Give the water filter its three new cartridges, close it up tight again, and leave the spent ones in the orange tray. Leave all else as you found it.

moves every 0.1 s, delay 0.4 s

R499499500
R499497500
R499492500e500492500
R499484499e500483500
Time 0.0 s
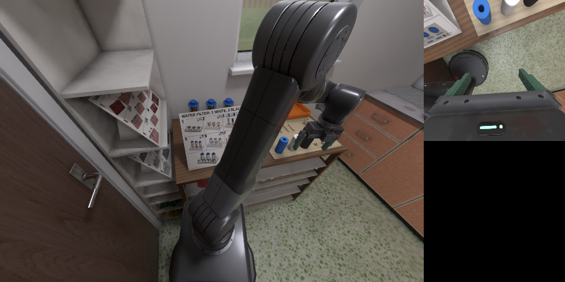C546 R602615353500600500600500499110e531512314

R499477499e500478500
R499473499e498478499
R499475500e499479499
R499478500e500480500
R499480500e500480500
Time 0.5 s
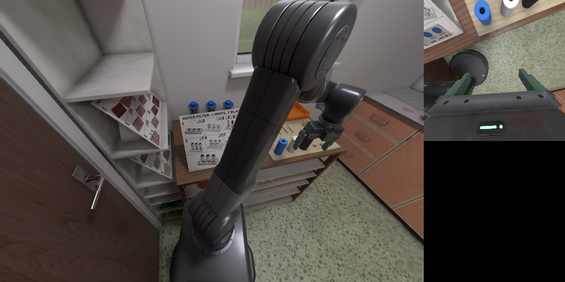C546 R602615353500600500600500499110e531512313

R499480499e500480500
R499480499e500480500
R499480500e500480500
R499482500e501480501
R498487500e502482502
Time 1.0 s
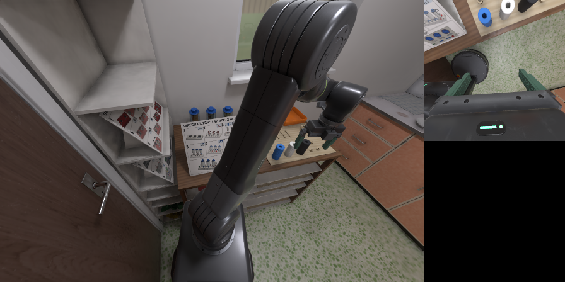C546 R602613353500600500600500499110e530513313

hold
hold
hold
R499498499
hold
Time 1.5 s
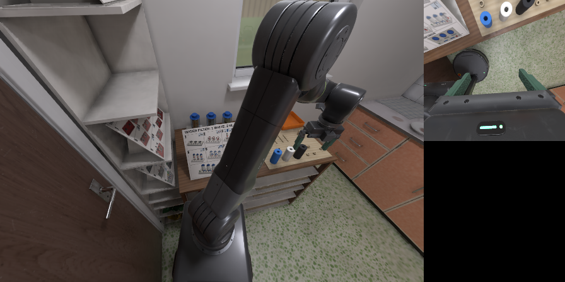C546 R602616353500600500600500499110e531512314

B500499500
B502494500
B504484500
B507472500
B510462500
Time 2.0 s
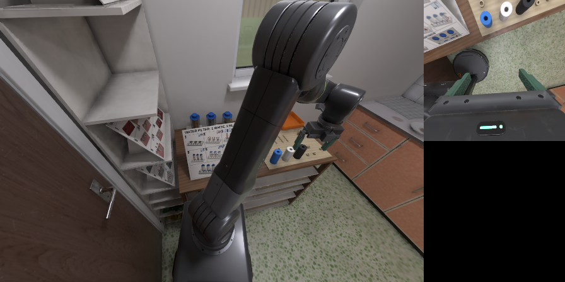C546 R602615353500600500600500499110e531512314

B513454500
B514447500
B516442500
B517438500
B517436499
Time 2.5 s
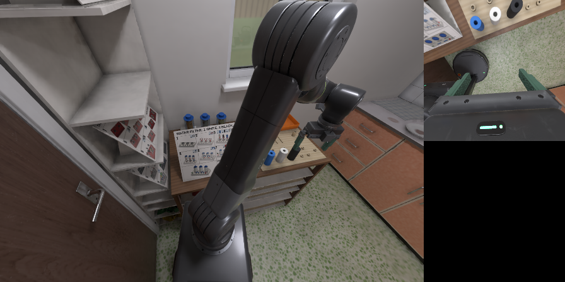C546 R602615353500600500600500499110e529512313

B517437499
B516439500
B515443500
B514449500
B512457500
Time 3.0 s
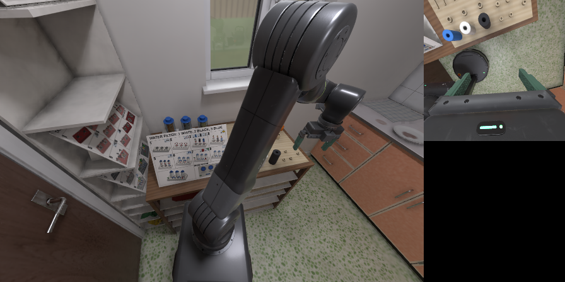C546 R602615353500600500600500499110e530512314

B509466500
B506476500
B503487500
hold
hold
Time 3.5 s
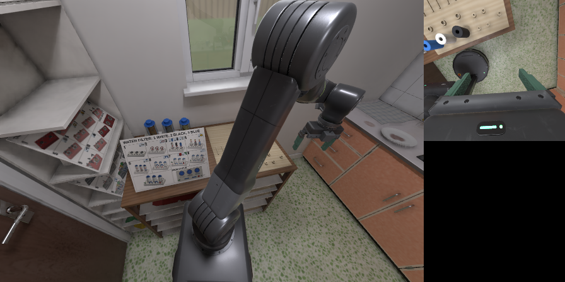C546 R601615353500600500600500499110e530512313

hold
hold
hold
hold
hold
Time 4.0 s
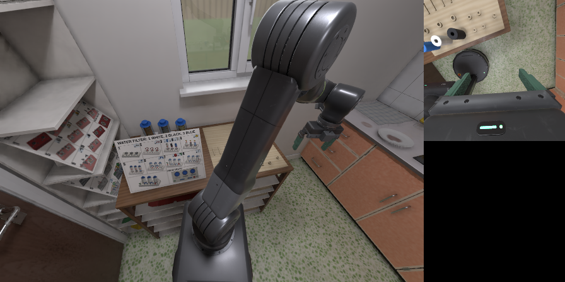C546 R602615353500600500600500499110e531512314

R488501505500502500484
R477503512500504500500
R464504520500506500500
R456505525500507500500
R452505527500507500500
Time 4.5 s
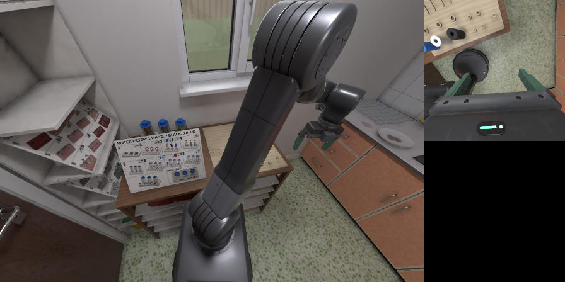C546 R600616354500600500600500497110e530512314

R451506528500507500500
R452506528501508500500
R452506527501508501500
R451505527501507501500
R451505528500507500500
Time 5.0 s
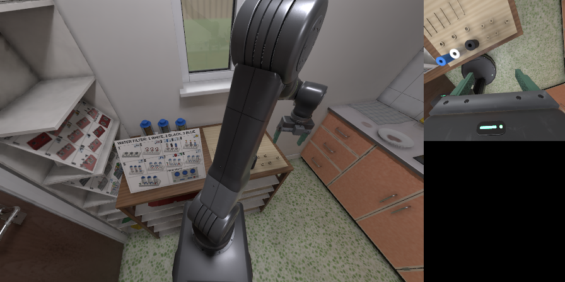C546 R580618366500600499599500486094e522510314

R451506527500508500500
R452507527501508501500
R452506527501507501500
R452506528500507501500
R452506528500508501500
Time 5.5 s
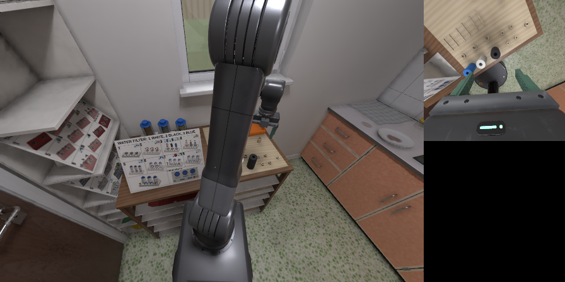C546 R551622382501600499596499470094e511510318

R452506528501508501500
R452506528501507500500
R452506527500507500500
R452506527500508501500
R452506528501508501500
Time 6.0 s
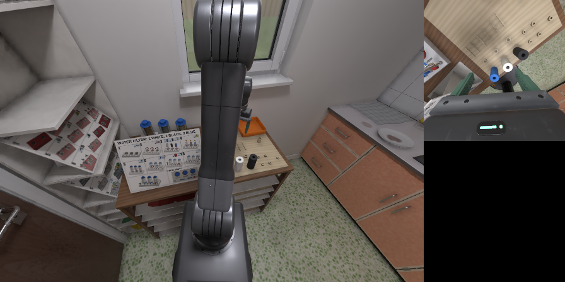C546 R525626397500600500590500457094e504512326

R452505528501508501500
R452505527500507501500
R453506527500507501500
R453506527501508500500
R453506527501508500500
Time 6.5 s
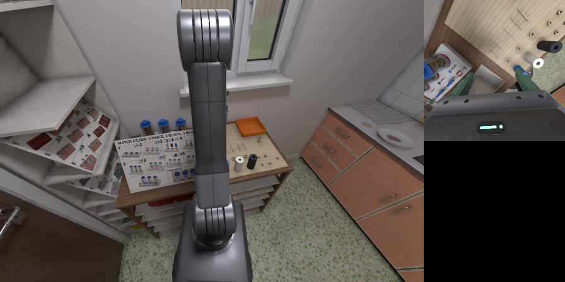C546 R501629411500600500584500446094e496516335

R453506527500507501500
R453506527500507501500
R453506527501507500500
R453506526501507500500
R455505525501507501500
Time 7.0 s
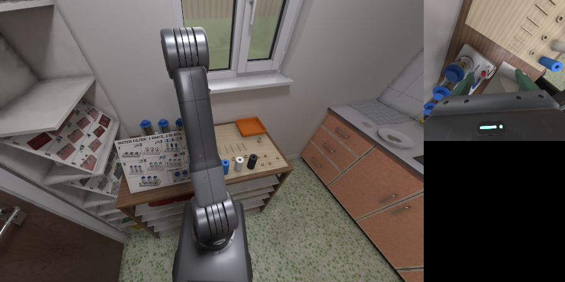C546 R475632426501600500575499434094e484524346

R465504520501507501500
R476503514500505501500
R488501507
hold
hold
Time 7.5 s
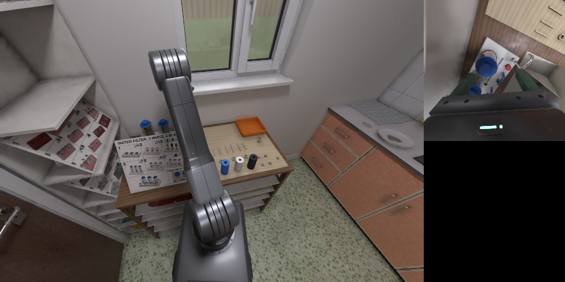C546 R450636440500600500565500424094e470537357

hold
hold
R502499499
R502498498
hold
